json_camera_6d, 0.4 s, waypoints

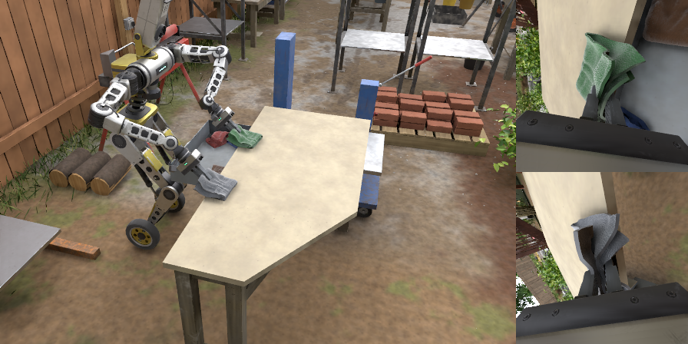R -213 27 1732, 69 69 21, -66 49 56, 12. L -104 -201 2073, 71 68 21, -65 50 57, 12. Base. Camera 1803, 1 -83 -56
{"right": {"position": [-0.213, 0.027, 1.732], "rotation": [-0.287, 0.530, -0.798, -0.664, 0.491, 0.564], "gripper": 0.012}, "left": {"position": [-0.104, -0.201, 2.073], "rotation": [-0.281, 0.535, -0.797, -0.650, 0.505, 0.568], "gripper": 0.012}, "base": [0.000, 0.000, 0.000]}

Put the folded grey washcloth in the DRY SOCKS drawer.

{"right": {"position": [-0.238, -0.029, 1.711], "rotation": [-0.208, 0.543, -0.813, -0.748, 0.447, 0.490], "gripper": 0.008}, "left": {"position": [-0.143, -0.229, 2.069], "rotation": [-0.282, 0.536, -0.796, -0.718, 0.432, 0.546], "gripper": 0.009}, "base": [0.000, 0.000, 0.000]}
